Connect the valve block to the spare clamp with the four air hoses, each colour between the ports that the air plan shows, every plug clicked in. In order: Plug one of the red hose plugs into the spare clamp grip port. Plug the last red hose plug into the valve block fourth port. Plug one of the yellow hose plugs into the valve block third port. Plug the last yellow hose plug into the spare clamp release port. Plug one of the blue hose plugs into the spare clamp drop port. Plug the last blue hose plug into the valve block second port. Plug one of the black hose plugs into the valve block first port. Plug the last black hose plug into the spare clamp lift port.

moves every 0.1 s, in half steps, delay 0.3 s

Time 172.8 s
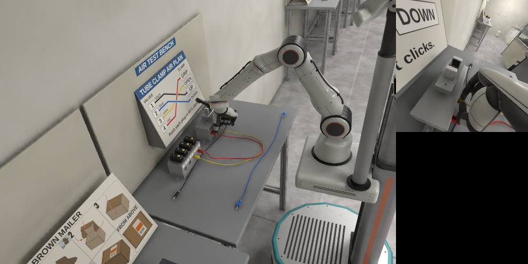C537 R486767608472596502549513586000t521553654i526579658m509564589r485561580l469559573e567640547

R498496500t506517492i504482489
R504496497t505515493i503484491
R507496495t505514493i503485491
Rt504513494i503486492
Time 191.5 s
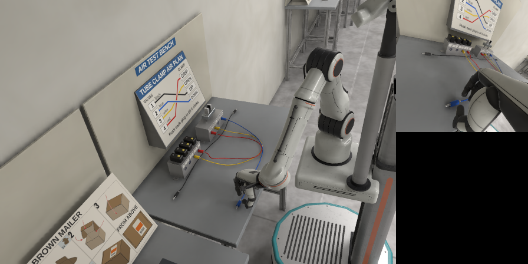C537 R506773485478597496467496594013t524542655i524592657m509562605r486557594l469556585e584635504

R498496500500490500500
R496492501500480500500
R494490503498474498500
R492494503498470498500
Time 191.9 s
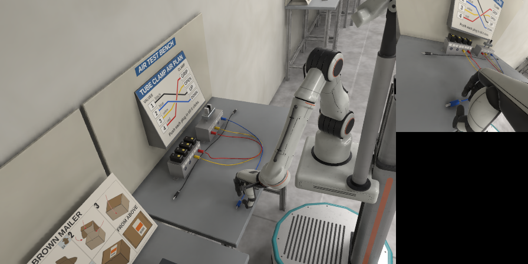C537 R506773485478597495466497594013t524542655i524592657m509562605r486557594l469556585e584634505

R492500501500466500500
R494506501500468502500
R496518501500478502500
R500530500498490500500
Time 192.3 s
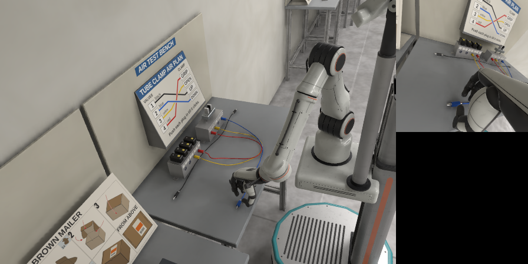C537 R504772485480598490447498585013t524542655i524592657m509562605r486557594l469556585e588632509

R500528500
R500516502
hold
R502500502
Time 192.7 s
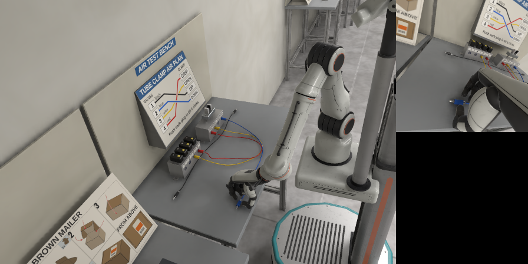C537 R503777485482598487435498576013t524542655i524592657m509562605r486557594l469556585e587632510

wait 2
Rt500504500i501495500
hold
R500502502i501494500
Rt500502500i500495500
